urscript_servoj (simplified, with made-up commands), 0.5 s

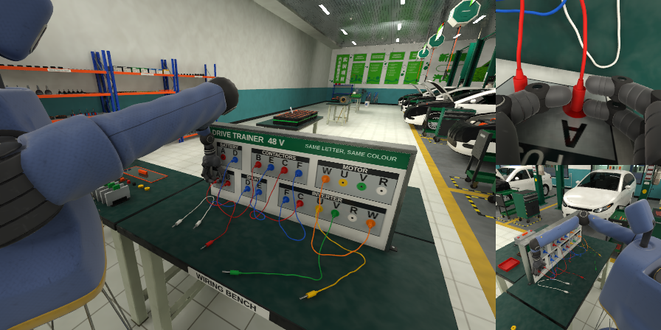R joints 105 -21 -115 71 -68 15 63, 729 380 107, 14 -3 -99, -48 87 -10, 13, tips 0 -19 159, 15 17 159, -15 17 159. Torso joints 717. Base. Camera 221 -688 642, 53 78 -34, 83 -56 1
servoj([1.8411, -0.3624, -1.9993, 1.2399, -1.1894, 0.2573, 1.1067])
rq_move(233)
set_thumb([0.000, -0.019, 0.159])
set_index([0.015, 0.017, 0.159])
set_middle([-0.015, 0.017, 0.159])
set_torso([0.717])
set_base([0.000, 0.000, 0.0000])

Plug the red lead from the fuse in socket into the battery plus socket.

servoj([1.8829, -0.2897, -1.9445, 1.4162, -1.1839, 0.2186, 1.1101])
rq_move(213)
set_thumb([0.000, -0.025, 0.159])
set_index([0.015, 0.023, 0.160])
set_middle([-0.015, 0.022, 0.160])
set_base([0.000, 0.000, -0.0004])
